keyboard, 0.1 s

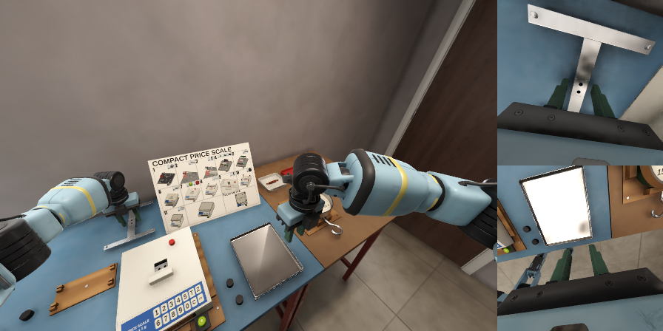R 128 416 287, 0 100 1, 88 0 48, 33. L -488 575 458, 1 100 -1, 88 0 48, 43. Base. Camera 602, 0 55 84, 100 0 0

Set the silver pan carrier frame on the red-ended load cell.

R> x1 L> f1 x40
